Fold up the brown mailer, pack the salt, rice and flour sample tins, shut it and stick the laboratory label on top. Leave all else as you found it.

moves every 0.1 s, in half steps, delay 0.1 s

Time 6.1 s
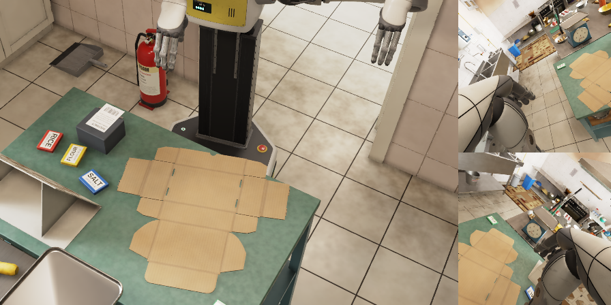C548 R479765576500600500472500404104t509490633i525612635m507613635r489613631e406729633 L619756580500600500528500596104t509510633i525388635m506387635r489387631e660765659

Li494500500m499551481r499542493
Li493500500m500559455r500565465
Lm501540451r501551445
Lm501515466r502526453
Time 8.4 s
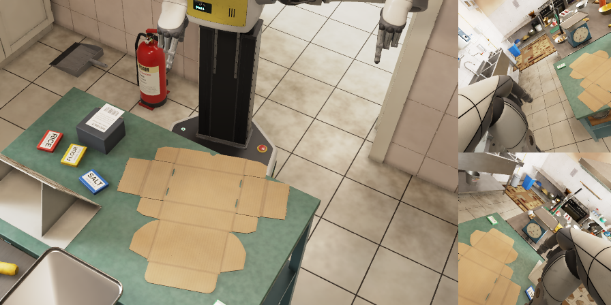C548 R479765576500600500472500404074t509490633i517612634m506547580r489543571e406729633 L620756580500600500528500596073t509510633i517389635m506453580r489456571e660765659

L516534490503490503500e501524496
L523550485506488502500e502542494
L523568480507486504500e500552487
Re503500497 L521586476509484505500e499564486
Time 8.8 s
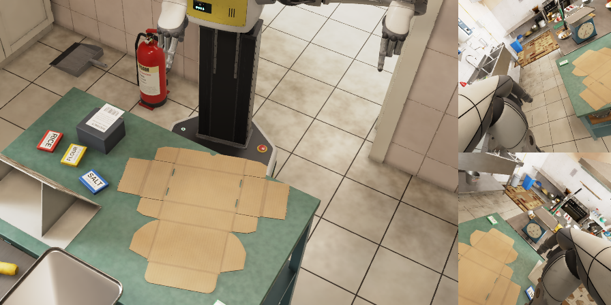C548 R479765576500600500472500404074t509490633i517612634m506547580r489543571e406729633 L623763578498600503522498597073t509510633i517389635m506453580r489456571e661770659

L513600472510482506500e494574479
L502614467513482506500e490582475
L484626460513486503500e482590466
L464632456513488503500e472594455
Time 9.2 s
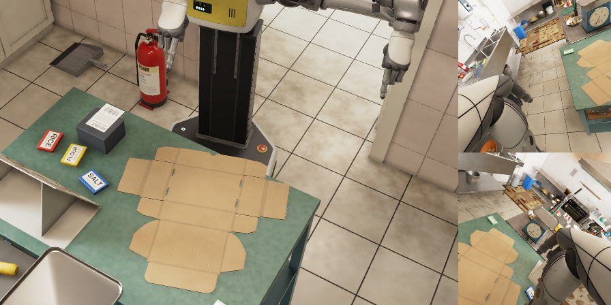C548 R479765576500600500472500404074t509490633i517612634m506547580r489543571e406729633 L626783572493599511510490599073t509510633i517389635m506453580r489456571e660785655

L441634452511490502500e463598448
L418632448509492502500e451598437
L398622444504496501500e439596430
L378610440501498498500e427592422
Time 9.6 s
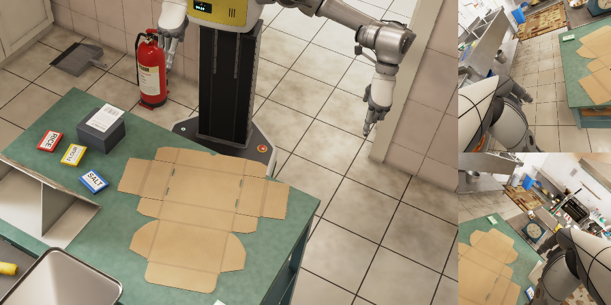C548 R479765576500600500472500404074t509490633i517612634m506547580r489543571e406728633 L615811562490598520504481598073t509510633i517389635m506453580r489456571e653804645

L358594439497500497500e417580416
L341576446493502496500e410572418
L331558458488506495500e406558419
L327540468487510494500e403546422
